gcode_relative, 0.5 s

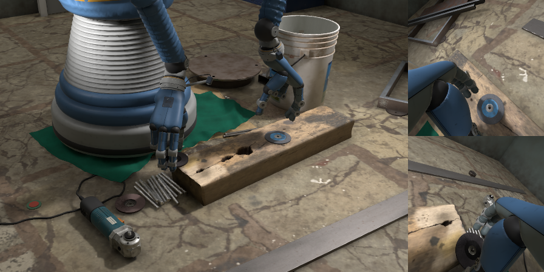R 470 -76 119, 0 0 -100, 64 -77 0, 108, tips 26 8 198, 42 142 200, 11 142 200, -18 64 107. L 549 332 196, -7 -29 -96, -23 -93 30, 116, tips 27 -4 198, 42 -145 199, 12 -146 199, -19 -64 107. Camera 1627 -858 976, -68 54 -49, 61 79 1

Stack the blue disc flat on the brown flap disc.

T1 G91 G1 X0.3 Y0.2 Z-8.2 A0.0 B0.0 C0.0 S108.5
T2 G91 G1 X0.0 Y0.0 Z0.0 A0.0 B0.0 C0.0 S115.6
